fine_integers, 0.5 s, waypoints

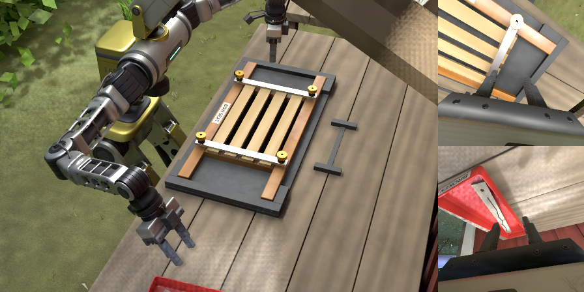R 411 -635 978, 57 -7 -82, 12 99 0, 48. L 367 205 1004, 0 0 -100, -27 96 0, 56. Base. Camera 838 -1475 2130, -28 70 -66, 93 36 -1
41092,-63455,97757,1529,25242,-466,4796,36701,20488,100361,4318,-31107,36,5609,0,0,0

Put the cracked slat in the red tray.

done
